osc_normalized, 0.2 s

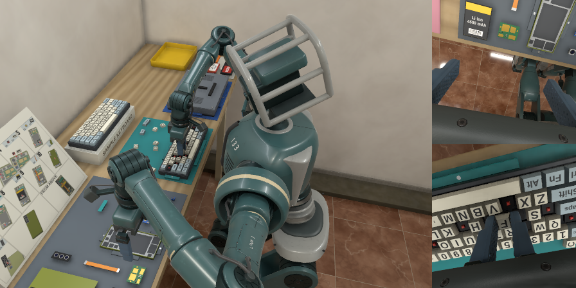R 340 -148 41, 0 0 -100, 0 100 0, 18. L 289 344 205, 0 0 -100, 0 -100 0, 110. Base. Camera 35 795 887, 14 -76 -64, -97 -22 4

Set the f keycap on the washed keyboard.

[-0.001, 0.001, -0.003, -0.007, 0.000, -0.013, 0.41, 0.000, 0.000, 0.000, 0.000, 0.000, 0.000, -1.00, 0.000, 0.000, 0.000]
